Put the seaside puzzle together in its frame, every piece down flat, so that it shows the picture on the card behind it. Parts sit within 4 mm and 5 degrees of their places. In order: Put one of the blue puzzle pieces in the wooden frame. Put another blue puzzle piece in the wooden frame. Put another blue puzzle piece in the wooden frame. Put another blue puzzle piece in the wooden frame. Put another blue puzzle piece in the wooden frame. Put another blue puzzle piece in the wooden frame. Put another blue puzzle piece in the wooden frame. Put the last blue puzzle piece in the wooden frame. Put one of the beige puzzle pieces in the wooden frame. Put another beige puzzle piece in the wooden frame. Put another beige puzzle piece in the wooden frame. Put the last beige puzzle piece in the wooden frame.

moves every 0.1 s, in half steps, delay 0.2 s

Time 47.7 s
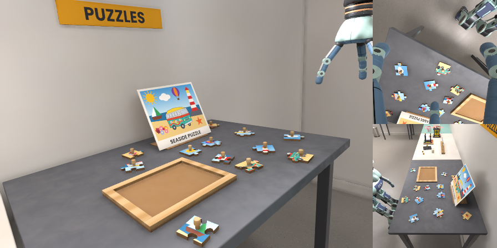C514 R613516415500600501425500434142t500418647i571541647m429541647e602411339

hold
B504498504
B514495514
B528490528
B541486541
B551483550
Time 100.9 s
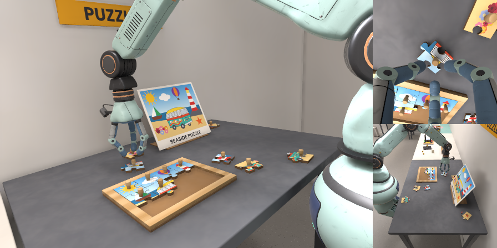C514 R456557422501600500584500555034t500475647i522513647m478513647e518444388

hold
hold
R500510498t500506500i495497500m505497500
R500518498
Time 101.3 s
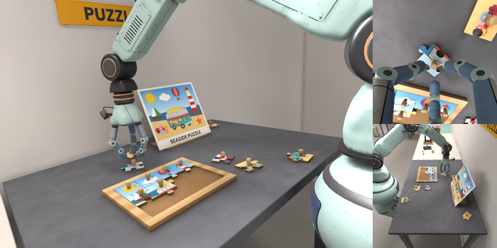C514 R456559422500600500584500555034t500475647i522513647m478513647e518445389

R500524498t500506500i495497500m505497500
R500524500t500506500i495497500m506497500
R500520500t500506500i495497500m505497500
R500514500t500506500i495497500m506497500
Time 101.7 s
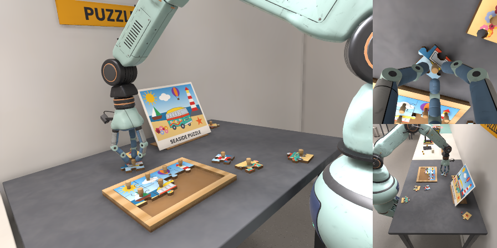C514 R456563422500600500584500555023t500481647i517510647m483510647e516447389

Rt500506499i495497499m506497499
Rt500502499m503498499
R500500500t500504498i495497497m505497497
R500498500t500507497i491495495m509494495
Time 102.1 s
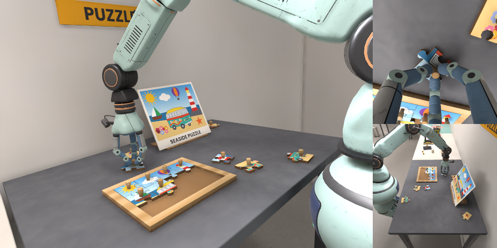C514 R456565422500600500584500555010t500488647i512507647m488507647e515448390

R500492500t500509496i489494494m511493494
R500480500500498502500m511494494
R500464500500492502500
R500450500500484500500
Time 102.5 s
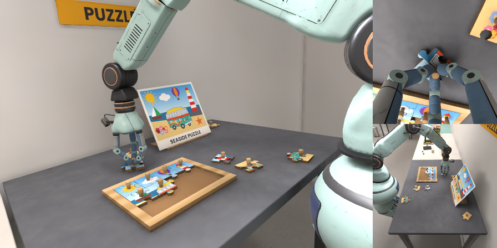C514 R456564422500600500584500555008t500489646i511506646m489506646e516448389

R504448497500464498500
R507454495500444500500
R516466487498434500500
R523476480498430500500
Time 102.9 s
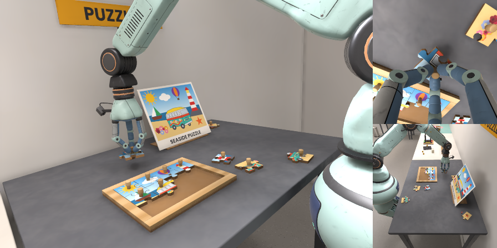C514 R456554421500600500571500571008t500489646i511506646m490506646e519443388

R526488477500428500500
R527494479500428498500
R525496479500428498500
R525496479498426500500
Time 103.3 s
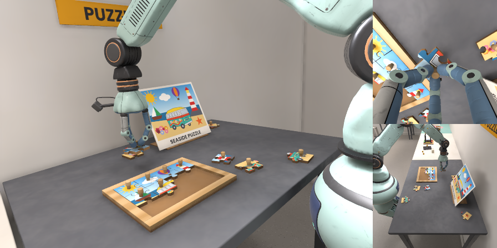C514 R461550417499600500526500597008t500489646i511506646m490506646e523436385

R525498479498428500500
R525498481500428498500
R523498482500430498500
R523498480498428500500
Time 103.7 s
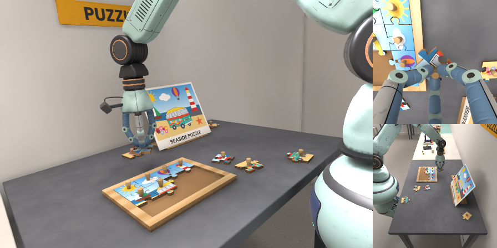C514 R467549413500600500471500596008t500489646i511506646m490506646e527432382

R523498480498428500500
R523500482500428500500
R523500482500428500500
R523500480500428500500
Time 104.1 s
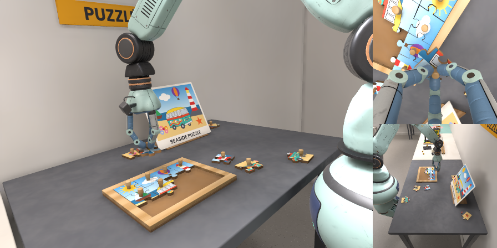C514 R472549408500600500426500567008t500489646i511506646m490506646e530429380

R525500479500428500500
R525500481500428500500
R525502481500428498500
R525502479500428498500
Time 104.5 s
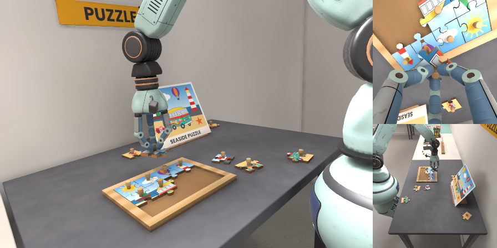C514 R477549404500600500402500519008t500489646i511506646m490506646e533425378

R524502477498428500500
R526502477498428500500
R530502476500428500500
R532504474500430500500
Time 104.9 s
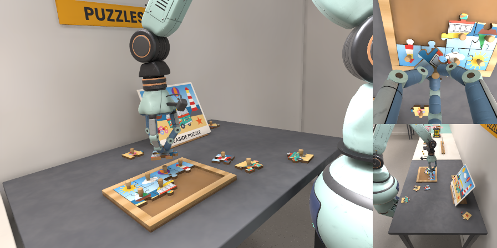C514 R482549400500600500406500465008t500489646i511506646m490506646e536423376

R532510474500432500500
R532520474500438500500
R521536482500460500500
R510546490500484498500
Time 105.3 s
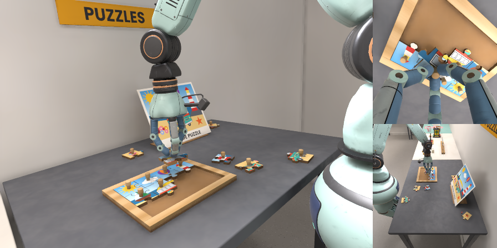C514 R489551394499600501437500423008t500489646i511506646m490506646e539420373

R503540495
R502526500
R502514500
hold
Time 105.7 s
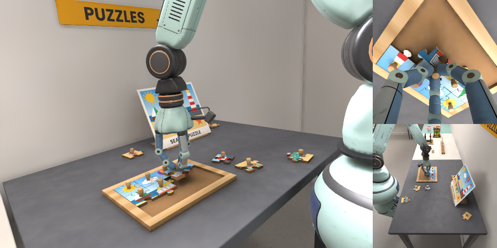C514 R492560392500600500447501415008t500489646i511506646m490506646e535423374

hold
hold
R498502500501498504500
R496504501503496504500
R498506502
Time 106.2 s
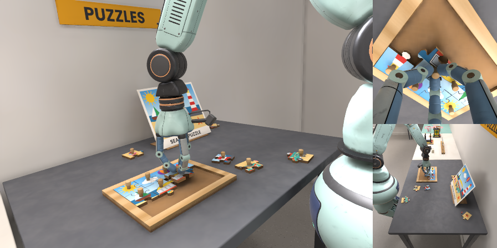C514 R492561392500600501447501415008t500489646i511506646m490506646e534424375

R498508500
R500510500500500502500
R500510500
R500510500
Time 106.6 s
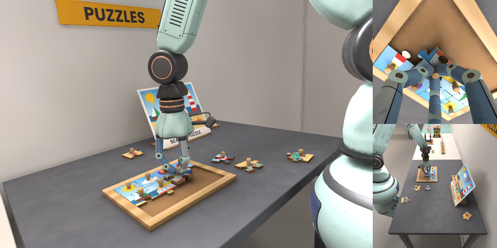C514 R491562392499600502448501414008t500489646i511506646m490506646e533424375

R500508500
R500504500
hold
hold
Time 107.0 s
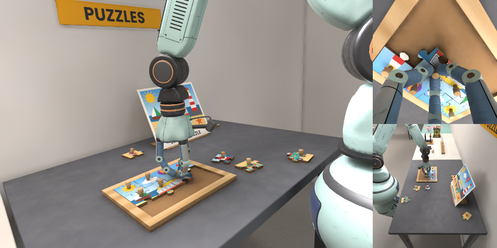C514 R491564392498600502448500414008t500489646i511506646m490506646e532425376

Rt500504498i495497498m505497497
R500502500t500501500i499500500m501500500
Rt500498500i502501500m498501500
R500500500t500496500i504502500m496502500
R500496500t500488500i509505500m491505500
R500490500t500487500i511506500m490506500
R500476500t500491500i507504500
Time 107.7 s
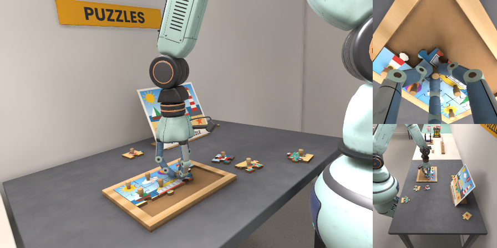C514 R491564392498600502448500414014t500486646i514508646m487508647e532425376

R503464504500502500500m496502500
R517460515500508498500
R534460530500516498500
R554470551498524498500
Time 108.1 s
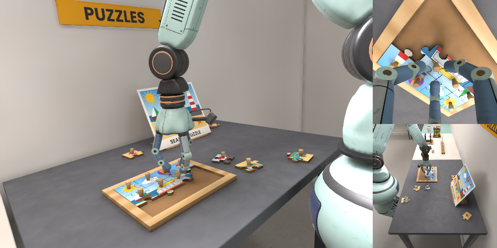C514 R492558393498600502447501415034t500475647i522512646m478513647e535422374

R569486567498532498500
R576496572500536498500
R578500573500536498500
R576504572500532498500
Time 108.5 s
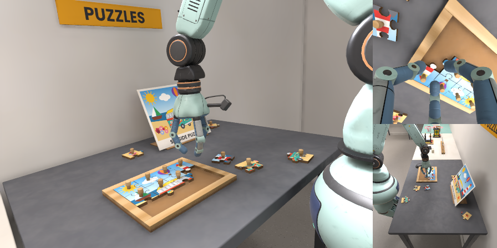C514 R504553405499600501431500427034t500475647i522512646m478512647e544418376

R569508569500528498500
R557516555500518498500
R544522539500510498500
R524522522
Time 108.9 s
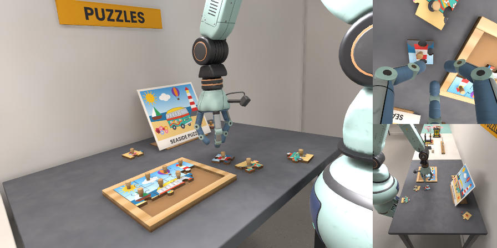C514 R520554420500600500417499445034t500475647i522512646m478512647e550418383

R508520509
R500512502
R500504500
hold
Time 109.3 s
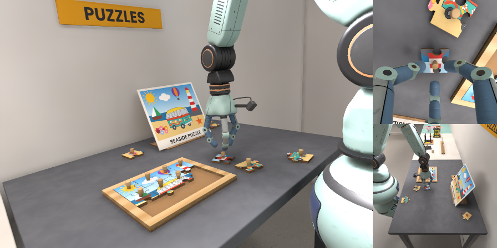C514 R525559424500600499415500447034t500475647i522512646m478512647e550420389

hold
R498508500t500505500i496498500m505498500
R498518500
R498524500t500505500i496498500m505497500
R500524500t500505500i496498500m505497500
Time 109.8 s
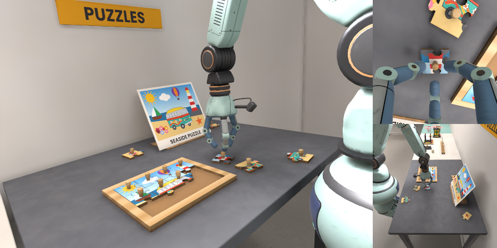C514 R525559424500600500415500447033t500476647i521512646m479512647e549421389

R500520500t500505500i496498500m505497500
R500514500t500505500i496498500m505497500
Rt500505500i496498500m505497500
R500502500t500505500i496498500m505497500
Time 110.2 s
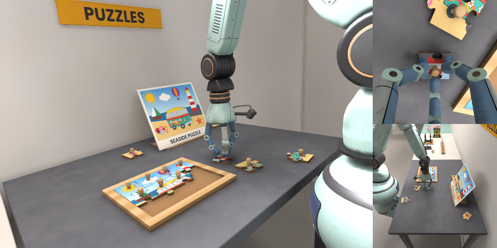C514 R525564424500600500415500447020t500483647i517510647m485509647e547424393

Rt500504500i496498500
R500498500i496497500
R500490500t500502499i497498499m504497498
R500480500t500506497i493496496m508495495
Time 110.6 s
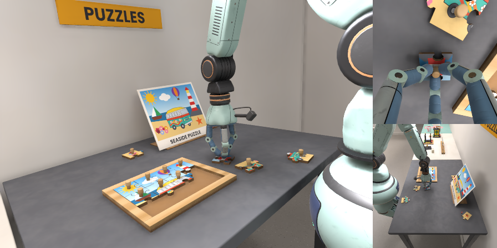C514 R525565424500600500415500447010t500488647i513508647m489506647e546424393

R500460500500502500500t500507496i491495494m510494494
R497444496500506500500t500506497i493496496m508496496
R480438479500512500500i493496496m508496496
R458446457500520500500t500506497m508495495
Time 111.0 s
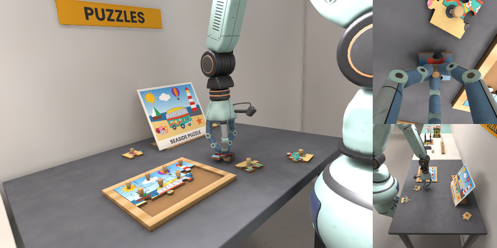C514 R524561424500600500415500447008t500489647i512507647m490505647e549421390

R436466438500528500500i492496496m509495495
R424490427500530500500t500507496i491495495m510494494
R421506425500528500500t500508496i490494494m511494494
R431518433498524500500
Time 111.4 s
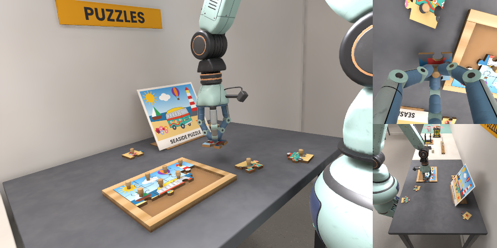C514 R516550416500600500408500460008t500489646i512507646m490506647e551416380

R458538459498514500500
R481552483498506502500
R495544497
R500528498
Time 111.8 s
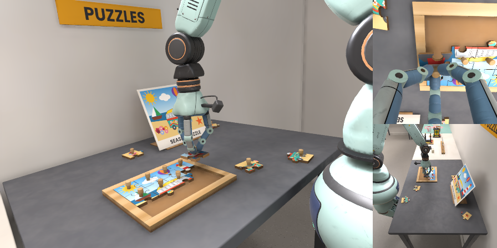C514 R502554402501600500403501476008t500489646i512507646m491506647e543419377

R502514500500500500500
R500504500
hold
R500500500
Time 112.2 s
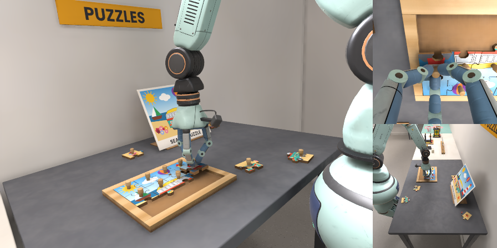C514 R502560401500600500403500477008t500489646i512507646m491506647e539422379

R500500500500502500500
R500502502500506502500
R500504502500508502500
R500508502
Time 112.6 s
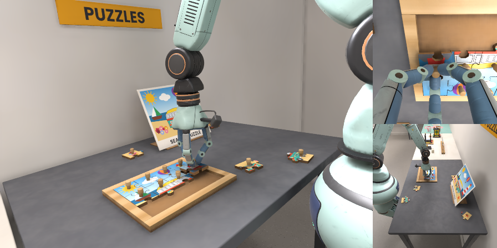C514 R501561401500600500402500478008t500489646i512507646m491506647e538422379

R500508502
R500510500
R500510500
R500510500
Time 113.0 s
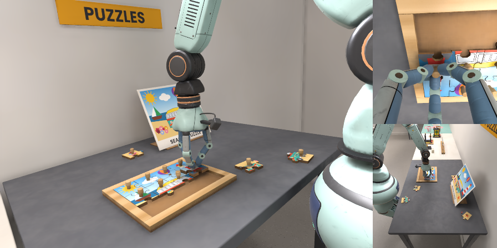C514 R501562402499600500402499481008t500489646i512507646m491506647e538423380

R500508500
R500504500
hold
hold
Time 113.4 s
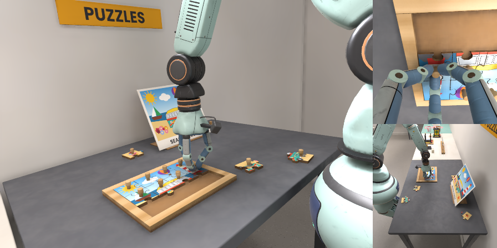C514 R501564402499600500402499481008t500489646i512507646m491506647e536424381

R500502500t500506497i492496496m508495495
Rt500502499i497499499m503498499
Rt500499500i501501500m499501500
R500500500t500497500i503502500m497502500
R500496500t500495500i504502500m496503500
R500490500t500486500i511506500m487507500
R498478500t500489500i508505500m489506500
R495466505i505503500m492504500
R481458518502496500500
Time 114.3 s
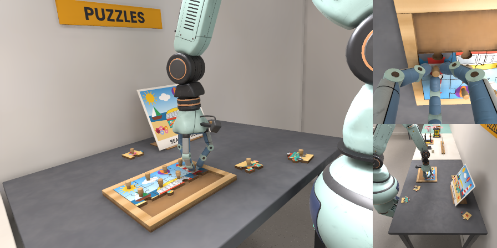C514 R501563402499600500402499481020t500483646i517509646m486509647e537423381

R464460535500494500500
R443470553500490500500
R427484566500484500500
R420492572500482500500
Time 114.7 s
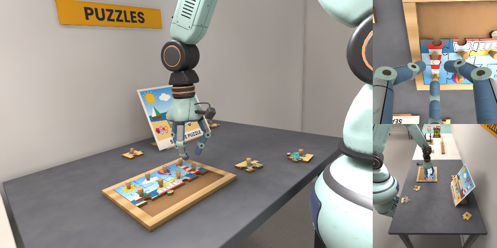C514 R497555406499600500402499479034t500475646i522512646m478513647e540421379

R420494572500482500500
R420498574500480500500
R422500573500480500500
R420504574502480500500
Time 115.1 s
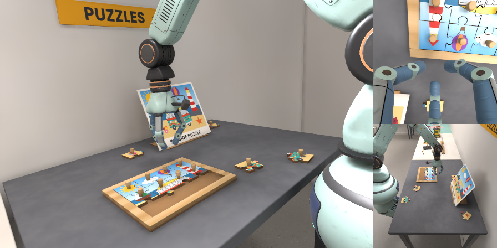C514 R481552421500600500406500467034t500475646i522512646m478513647e533429386

R420506574502482502500
R421508571500484502500
R425510569500488502500
R439518556502494502500
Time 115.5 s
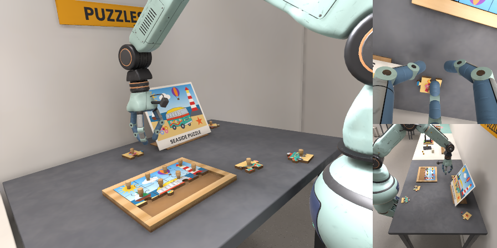C514 R463553436501600500412501453034t500475646i522512646m478513647e523443394

R455522541
R474522523
R488520510
hold
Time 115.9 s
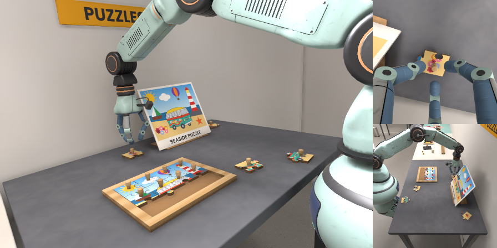C514 R450556449501600500415501448034t500475646i522512646m478513647e515461401

hold
R500500498
hold
hold
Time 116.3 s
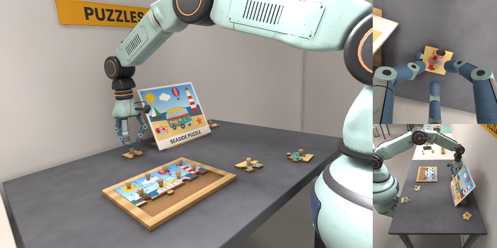C514 R449559450500600500414500448034t500475646i522512646m478513647e514464402

hold
R500508500500498500500t500504500i496498500m505497500
R500518498
R500524498t500504500i496498500m505497500
R500524500t500504500i496498500m505497499
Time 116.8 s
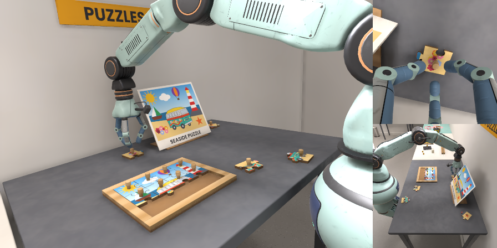C514 R449559450500600500415500448033t500476646i521512646m478512647e514464402

R500520500t500504500i496498500m505497499
R500514500t500504500i496498500m505497500
R500508500t500504500i496497500m504498500
Rt500504500i496497500m504498500
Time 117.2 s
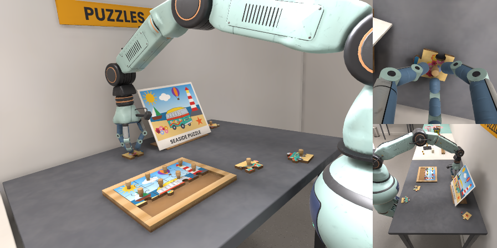C514 R449564449500600500415500447021t500481646i516510646m485509646e513466403

Rt500504500i496497500m504498500
R500498500t500504500i496498500
R500490500t500501500i498499499m501499499
R500480500t500503498i494497496m506497496
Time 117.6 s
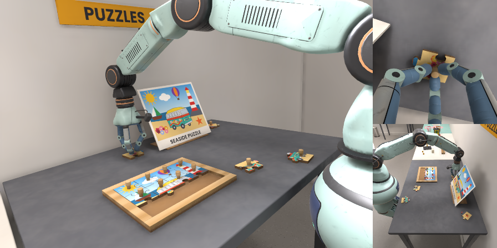C514 R449565449500600500415500447011t500486646i512507647m489506647e513467403

R500462500t500506496i490494494m510494494
R501446496t500508496i490494494m511494494
R509438474500490500500
R521442445498478500500
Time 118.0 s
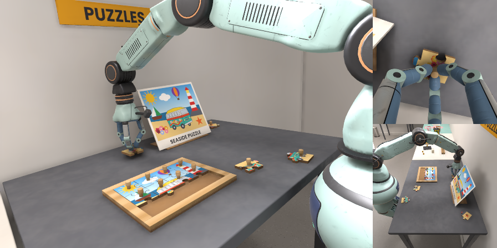C514 R449561449500600500415500447009t500487646i511506646m490505646e514464402

R530458419500464500500m509495495
R535476402500454498500
R538488394500444498500
R538492396498440500500
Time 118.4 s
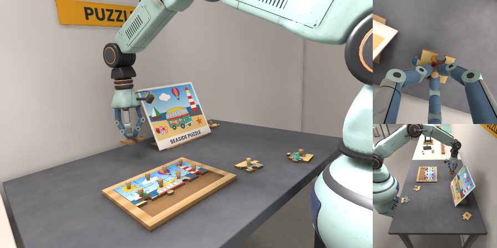C514 R452549439499600501424500435008t500487646i511506646m490505646e518449395

R538494394498436500500
R538496394500432498500
R539498393500430498500
R540500395498432498500
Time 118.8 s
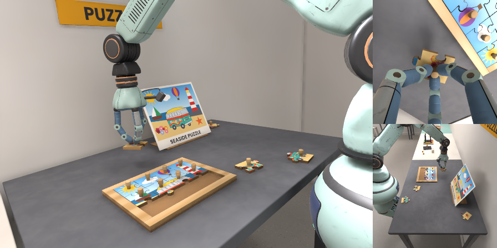C514 R461547416499600501460500408008t500487646i511506646m490505646e525434383

R540504395498436498500
R538506394500440500500
R538508394500446500500
R536510398498454498500
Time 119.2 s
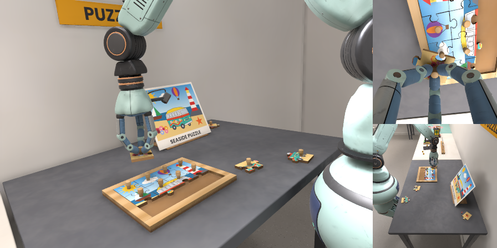C514 R469547393500600501510501400008t500487646i511506646m490505646e530425373

R534518406498466498500
R532528417498480498500
R521540445498492500500
R508548474
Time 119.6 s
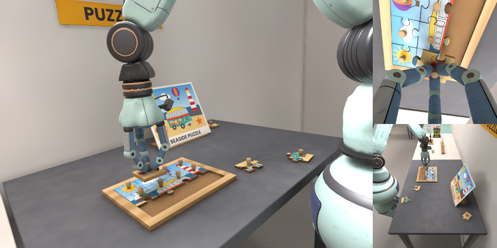C514 R477550370500600501544501410008t500487646i511506646m490505646e534421363

R503540491500500500500
R500526498
R500512500
hold
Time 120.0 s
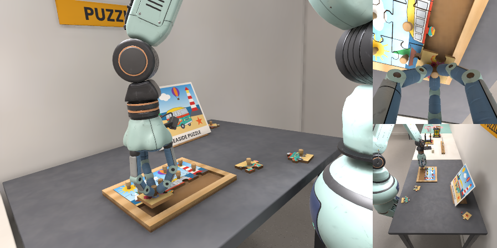C514 R480559362500600501547501412008t500487646i511506646m490505646e529424361

hold
R500502500
R500506498502498502500
R500508498
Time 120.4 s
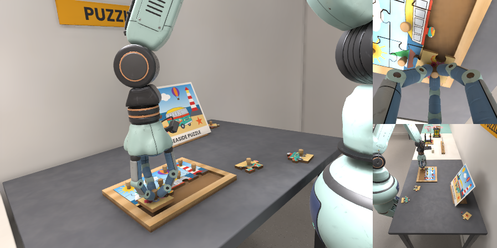C514 R480561362499600501547501412008t500487646i511506646m490505646e528425361

R500508500
R500510500
R500510500
R500510500
